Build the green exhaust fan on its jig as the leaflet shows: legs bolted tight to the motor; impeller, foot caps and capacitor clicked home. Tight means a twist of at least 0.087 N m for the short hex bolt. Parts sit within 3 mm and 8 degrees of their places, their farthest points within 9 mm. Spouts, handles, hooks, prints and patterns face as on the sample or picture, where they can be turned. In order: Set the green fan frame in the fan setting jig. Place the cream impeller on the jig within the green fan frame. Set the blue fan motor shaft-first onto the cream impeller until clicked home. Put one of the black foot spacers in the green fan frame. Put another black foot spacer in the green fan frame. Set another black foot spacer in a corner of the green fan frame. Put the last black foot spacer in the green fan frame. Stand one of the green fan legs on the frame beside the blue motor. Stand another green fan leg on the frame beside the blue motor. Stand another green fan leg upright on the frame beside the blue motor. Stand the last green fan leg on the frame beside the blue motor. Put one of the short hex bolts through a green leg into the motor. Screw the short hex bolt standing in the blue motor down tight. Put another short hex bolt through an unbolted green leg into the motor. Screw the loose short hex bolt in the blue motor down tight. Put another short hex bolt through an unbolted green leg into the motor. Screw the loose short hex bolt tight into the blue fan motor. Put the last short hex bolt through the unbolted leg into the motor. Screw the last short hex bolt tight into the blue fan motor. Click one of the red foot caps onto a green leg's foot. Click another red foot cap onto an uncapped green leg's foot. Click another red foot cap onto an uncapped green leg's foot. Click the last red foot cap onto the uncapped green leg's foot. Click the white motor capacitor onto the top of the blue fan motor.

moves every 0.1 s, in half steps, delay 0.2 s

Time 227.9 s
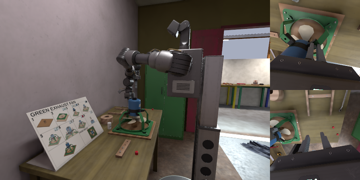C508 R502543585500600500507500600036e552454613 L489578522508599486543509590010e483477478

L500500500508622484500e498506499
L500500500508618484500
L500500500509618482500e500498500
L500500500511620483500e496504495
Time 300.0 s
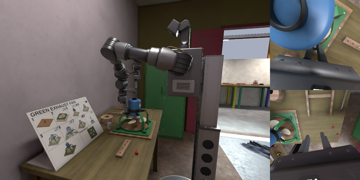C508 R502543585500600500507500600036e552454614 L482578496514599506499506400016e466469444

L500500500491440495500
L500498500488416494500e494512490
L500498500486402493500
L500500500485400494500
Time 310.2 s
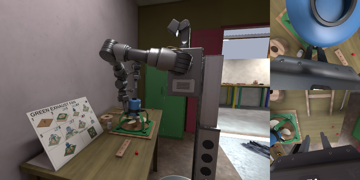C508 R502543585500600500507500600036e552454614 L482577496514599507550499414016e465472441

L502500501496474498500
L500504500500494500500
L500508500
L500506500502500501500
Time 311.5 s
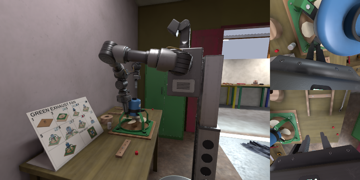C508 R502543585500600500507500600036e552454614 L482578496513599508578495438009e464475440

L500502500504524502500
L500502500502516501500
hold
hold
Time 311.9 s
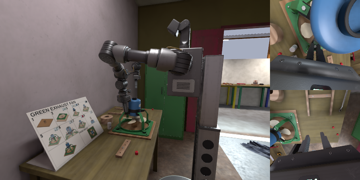C508 R502543585500600500507500600036e552454614 L482578496514599508570496429008e464475440

L500502500504514502500
L500502500505526503500
L500502500504522502500
hold
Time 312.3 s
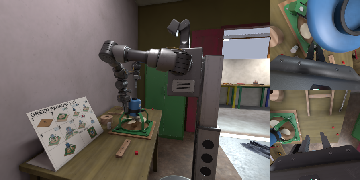C508 R502543585500600500507500600036e552454614 L482578496513599508565497424008e464474440

hold
hold
L500502500505534503508
L500502500509566505500
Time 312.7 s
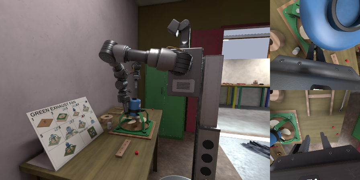C508 R502543585500600500507500600036e552454614 L482578496514599508560498420008e464474440

L500502500512582506500
L500500500512582506500
L500502500512582508500
L500502500512578506510e506484510
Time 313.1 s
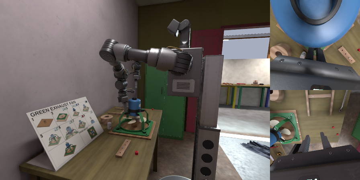C508 R502543585500600500507500600036e552454614 L482578496514599508522505403009e465472441

L500502500509552505507
L496502498
hold
L497500501
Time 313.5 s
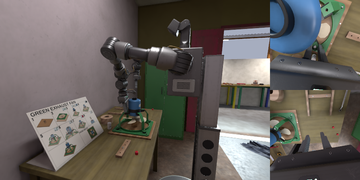C508 R502543585500600500507500600036e552454614 L482578496514599508478511403017e466469443

L498498499
L498498499500492500500
L500498500495460497500
L502498501490424493500
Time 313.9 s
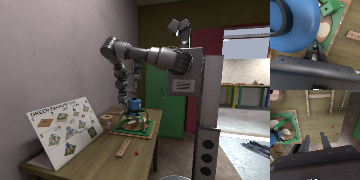C508 R502543585500600500507500600036e552454614 L482578496514599508478511403016e466469443

L500498500487402491500
L500498500487398491500
L498498499484398492500e494516490
L500498500484398492500
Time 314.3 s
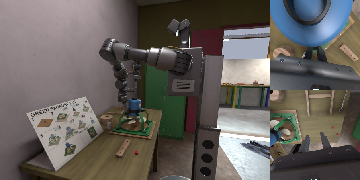C508 R502543585500600500507500600036e552454614 L482577496514599509530504405016e465471441

L500500500484398492500
L500500500487398491500e496516491
L500502500487398491500
L501502498486398493500
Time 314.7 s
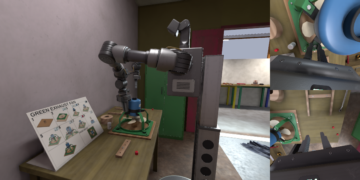C508 R502543585500600500507500600036e552454614 L482577496514599508579494439016e464475439

L503502499486398493500
L502502501486404493500
L502504501491436495500
L500506500496472498500
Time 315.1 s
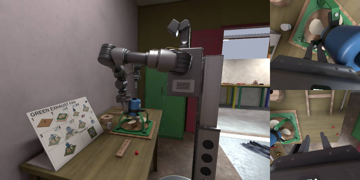C508 R502543585500600500507500600036e552454614 L482577496514599508598485515016e463479437

hold
L501502498500500500492
L501502498500502500500
L501502498500504500500
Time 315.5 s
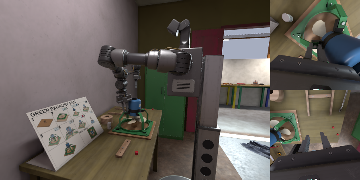C508 R502543585500600500507500600036e552454614 L482578496513599508592485535016e462481437

hold
hold
hold
hold
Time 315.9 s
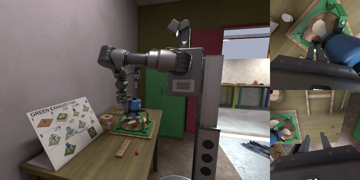C508 R502543585500600500507500600036e552454614 L482578496513599508593485534009e462481437

L500502500501502498495
L500502500501502498495
L500502500500502500495
hold
L500502500502508501500
L500502500504522502500
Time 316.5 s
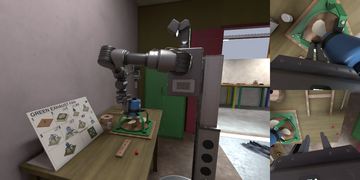C508 R502543585500600500507500600036e552454614 L482578496514599508593484533009e462481437

L500502500504526502500
hold
hold
hold
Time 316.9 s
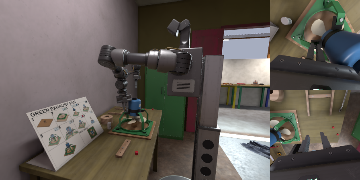C508 R502543585500600500507500600036e552454614 L482578496513599508596485523008e462481437

L500502500504516502500
L500502500504528502500
L500502500504524502500
hold
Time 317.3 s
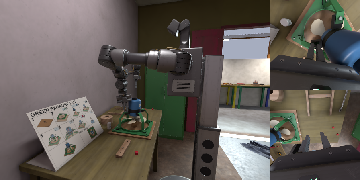C508 R502543585500600500507500600036e552454614 L482578496513599508597485518008e462481437

hold
hold
L500502500505542503508e501490503
L500502500512582506500
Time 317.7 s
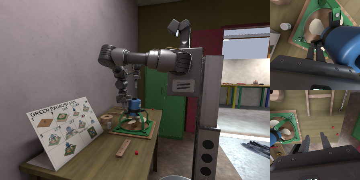C508 R502543585500600500507500600036e552454614 L482578496513599508599486508008e462480437

L500502500516604508500e506476510
L500502500516606508500
L500502500514608507500
L500502500513606509500
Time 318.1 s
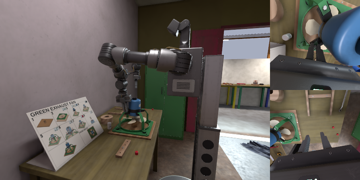C508 R502543585500600500507500600036e552454614 L482578496513599509593490465009e463477438

L500502500515606510500
L500502500515606510500
L500502500516606508500e510476516
L500500500514600507510
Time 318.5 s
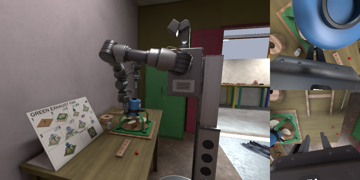C508 R502543585500600500507500600036e552454614 L482578496514599508545501411009e464473440

L498498499511566506506
L498498499504524502500
L498498499500490500500
L500498500496474498500
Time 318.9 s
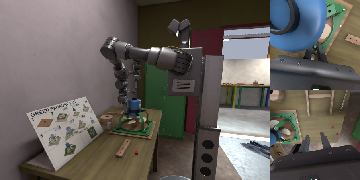C508 R502543585500600500507500600036e552454614 L482578496514599508487510401017e466469443

L500498500495468497500
L502498501495466497500
L500498500495464497500
L500498500495460497500
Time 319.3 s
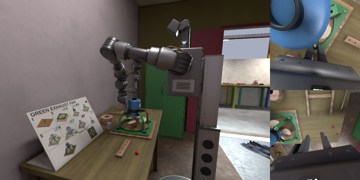C508 R502543585500600500507500600036e552454614 L482578496514599508496509400015e466469443

L498498499494440495500
L501498498488416492500
L501500498487402491500
L500500500486398493500
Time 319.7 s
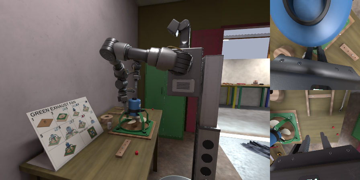C508 R502543585500600500507500600036e552454614 L482577496514599508520505402015e465471441

L500500500486398493500
L500500500487400491500e497514494
L500502500485398490500
L500502500485396490500
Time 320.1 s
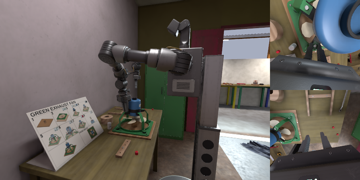C508 R502543585500600500507500600036e552454614 L482577496513599508581494442015e463475439

L502502501486398493500
L500502500486406493500
L501504498491436495500
L500504500496472498500
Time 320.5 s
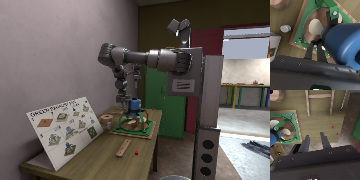C508 R502543585500600500507500600036e552454614 L482577496514599509598485510015e462479437

L502504501
L502502501500500500493
L502502501500502500500
L502502501500504500500
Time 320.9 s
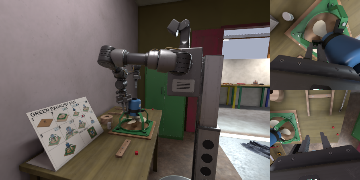C508 R502543585500600500507500600036e552454614 L482578496513599508591484538015e462481437

hold
hold
hold
hold
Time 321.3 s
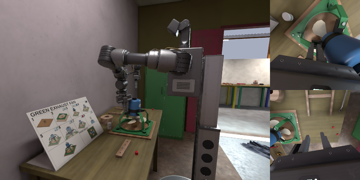C508 R502543585500600500507500600036e552454614 L482578496513599508592485537009e462481437

L500502500500502500495
L500502500500502500495
L500502500501502498495
hold
L500502500502508501500
L500502500504522502500
L500502500504524502500
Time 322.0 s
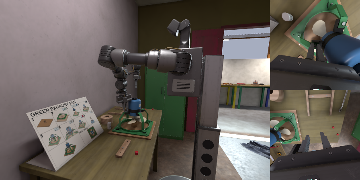C508 R502543585500600500507500600036e552454614 L482578496514599508592484536008e462481437

L500502500502516501500
hold
hold
L500502500504516502500
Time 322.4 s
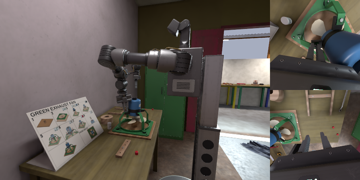C508 R502543585500600500507500600036e552454614 L482578496514599508596485525008e462481437

L500502500505528503500
L500502500504522500500
L500502500503510499500
hold
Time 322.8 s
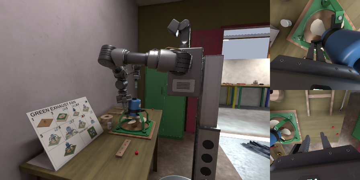C508 R502543585500600500507500600036e552454614 L482578496513599508598486516008e462480437

hold
L500502500502516501500
L500502500504528502500
L500502500504524502500
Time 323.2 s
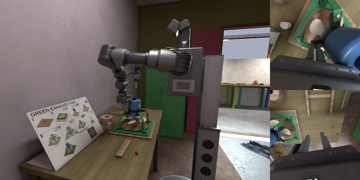C508 R502543585500600500507500600036e552454614 L482578496514599508598486512008e462480437

Le500494500
hold
hold
hold
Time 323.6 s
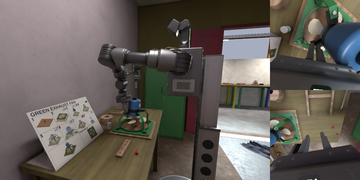C508 R502543585500600500507500600036e552454614 L482578496514599508599486498008e463479438

L500502500502514501500
L500502500504526502500
L500502500504522502500
hold
